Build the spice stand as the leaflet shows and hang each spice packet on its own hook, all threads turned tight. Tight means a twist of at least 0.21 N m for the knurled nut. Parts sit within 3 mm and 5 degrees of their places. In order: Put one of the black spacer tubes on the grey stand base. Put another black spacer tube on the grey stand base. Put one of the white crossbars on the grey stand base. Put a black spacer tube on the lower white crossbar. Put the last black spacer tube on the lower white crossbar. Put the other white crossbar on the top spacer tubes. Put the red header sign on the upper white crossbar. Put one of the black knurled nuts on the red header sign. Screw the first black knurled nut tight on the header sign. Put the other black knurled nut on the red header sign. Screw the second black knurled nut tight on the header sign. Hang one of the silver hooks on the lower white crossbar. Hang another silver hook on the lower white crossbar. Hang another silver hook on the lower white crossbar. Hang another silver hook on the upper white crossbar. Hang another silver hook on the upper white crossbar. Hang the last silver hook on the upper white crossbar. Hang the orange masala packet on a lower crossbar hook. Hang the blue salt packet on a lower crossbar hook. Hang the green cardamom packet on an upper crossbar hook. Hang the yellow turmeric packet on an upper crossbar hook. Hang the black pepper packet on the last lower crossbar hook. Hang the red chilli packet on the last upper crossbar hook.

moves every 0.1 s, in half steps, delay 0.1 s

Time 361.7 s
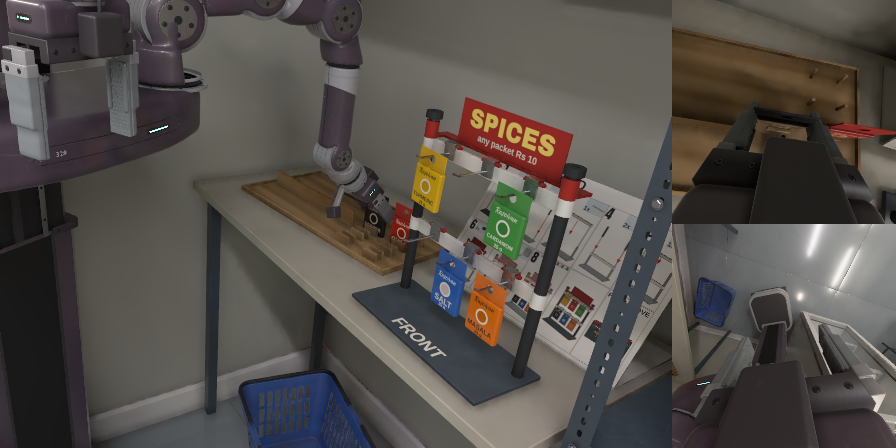C524 R440546395500600500452500412094e392447421 L539633578554571546565500424069e500524546

hold
L499498499500500500496
hold
hold
hold
L497476500
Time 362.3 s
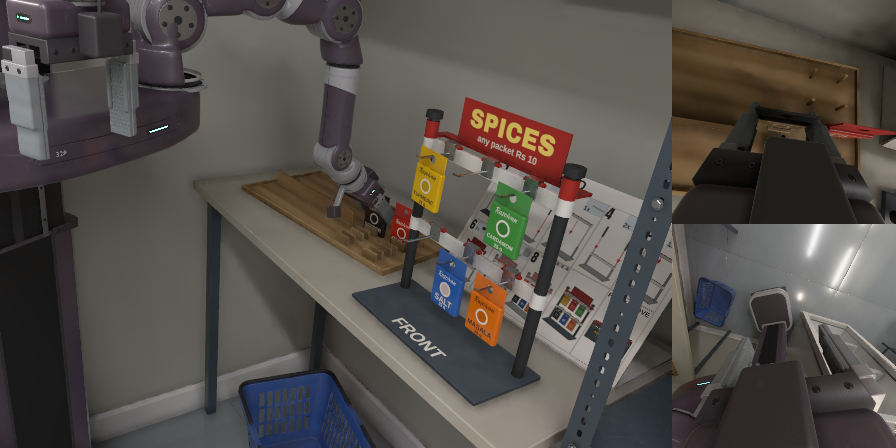C524 R440546395500600500452500412094e392447421 L539633578554571546565500424066e500524546

L499454499
L499446499
L496448496
L488460486
L481476471501502501500
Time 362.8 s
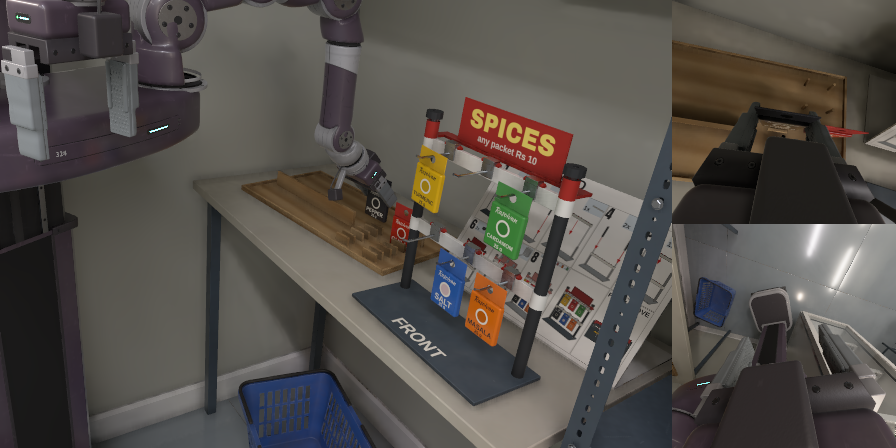C524 R440546395500600500452500412094e392447421 L538621577554571546565500424066e498512545

L477486444501504504500
L476488421503504503500
L480492406501506501500
L486496397501506501500
L491498397501506501500
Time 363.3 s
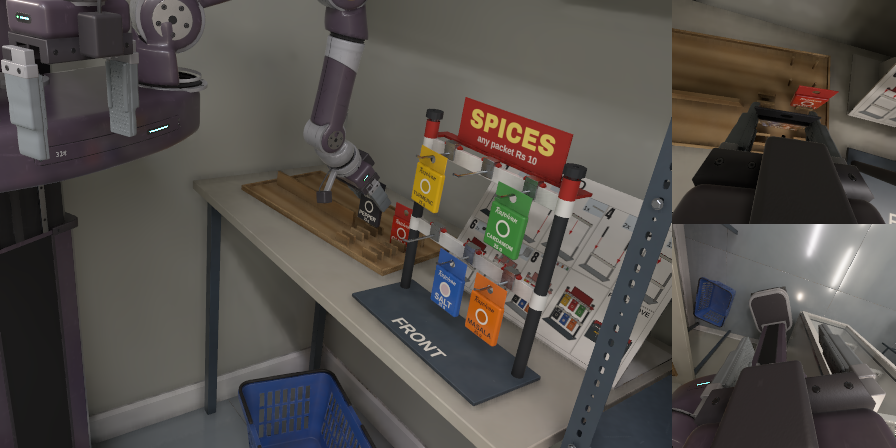C524 R440546395500600500452500412094e392447421 L533618555554571545562503421066e503509530

L494500397500506500500
Re500500500 L497500397500506500500e524506401
L493502398
L490504398500504500500
L489504400
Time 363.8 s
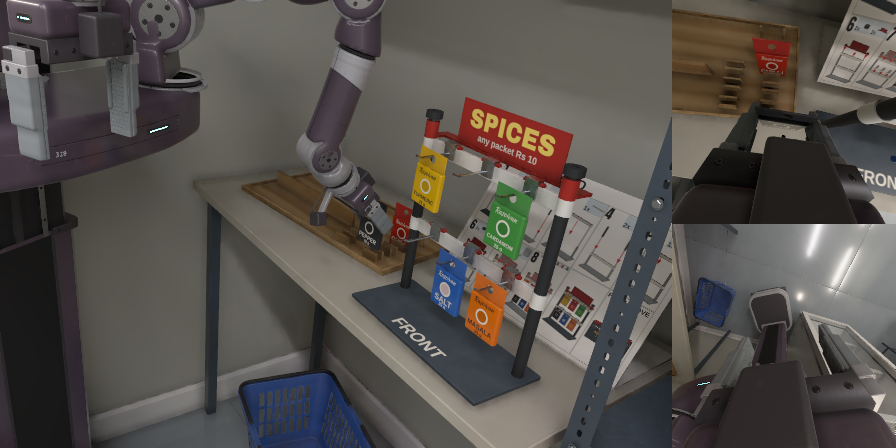C524 R441546395500600500452500412094e392447421 L531620524555571543558503419066e508510501

L490500398499506499500
L491498397499508499500
L497496400499510499500
L507494407499510499500
L520492422499508499500
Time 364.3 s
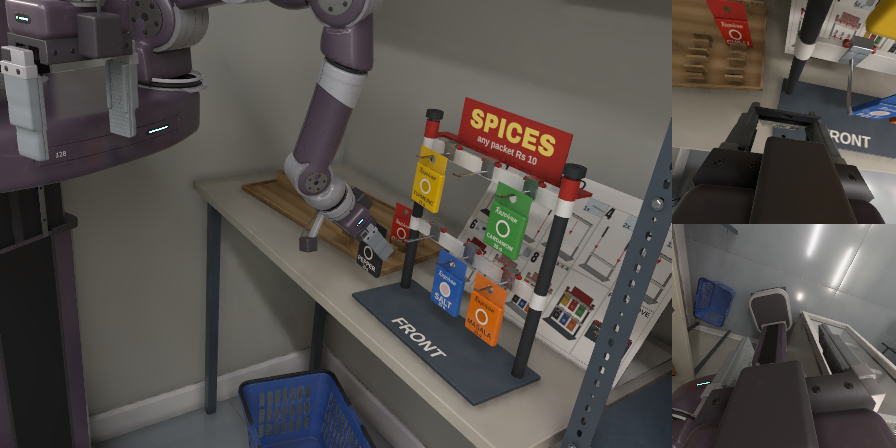C524 R440546395500600500452500412094e392447421 L531619500559571538553502415066e501510475

L529490442499504499500
L535490461497502497500
L536490477
L524492490
hold
